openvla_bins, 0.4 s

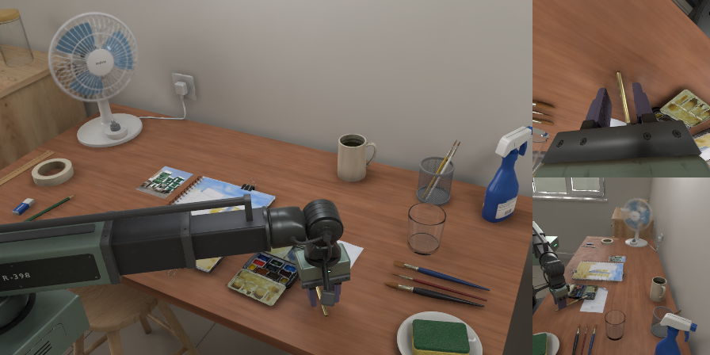R 113 233 1083, 7 83 56, -98 16 -12, 35. Camera 839, -6 -83 -56

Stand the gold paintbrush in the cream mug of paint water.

129 138 135 128 128 128 97
